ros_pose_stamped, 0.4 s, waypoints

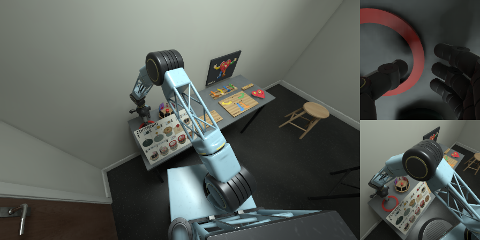R 694 401 53, 1 1 -100, 99 13 1, 35, tips 0 -30 176, 30 28 178, 0 28 178, -30 28 178. Camera 13 193 917, 59 -8 -81, -14 -99 0
pose: {position: {x: 0.6940, y: 0.4012, z: 0.0529}, orientation: {x: 0.661, y: 0.750, z: 0.006, w: 0.002}}
gripper: {position: 0.0349}
thumb: {thumb_x: 0.0000, thumb_y: -0.0304, thumb_z: 0.1759}
index: {index_x: 0.0303, index_y: 0.0282, index_z: 0.1780}
middle: {middle_x: 0.0000, middle_y: 0.0279, middle_z: 0.1777}
ring: {ring_x: -0.0303, ring_y: 0.0282, ring_z: 0.1778}

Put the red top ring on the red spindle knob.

pose: {position: {x: 0.6929, y: 0.3976, z: 0.0213}, orientation: {x: 0.661, y: 0.750, z: 0.003, w: 0.004}}
gripper: {position: 0.0352}
thumb: {thumb_x: 0.0000, thumb_y: -0.0308, thumb_z: 0.1758}
index: {index_x: 0.0303, index_y: 0.0286, index_z: 0.1780}
middle: {middle_x: 0.0000, middle_y: 0.0280, middle_z: 0.1777}
ring: {ring_x: -0.0303, ring_y: 0.0289, ring_z: 0.1779}
